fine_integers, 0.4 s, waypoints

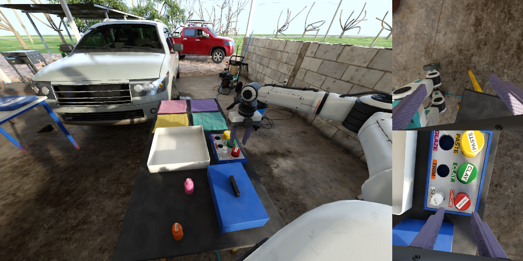R 470 -455 131, 1 0 -100, -39 -92 0, 54. L 320 320 338, 0 0 -100, 100 0 0, 128. Base. Head -29 37. Camera 146 -42 571, 70 -38 -60, -48 -88 0
47007,-45476,13104,30788,-6234,227,5414,31963,32035,33802,-22237,-22171,17,12800,0,0,0,-5000,6498

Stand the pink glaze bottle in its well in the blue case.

45289,-34861,14274,30499,-6190,1630,5414,31976,32044,33796,-22271,-22149,19,12800,-13,0,0,-4991,6521
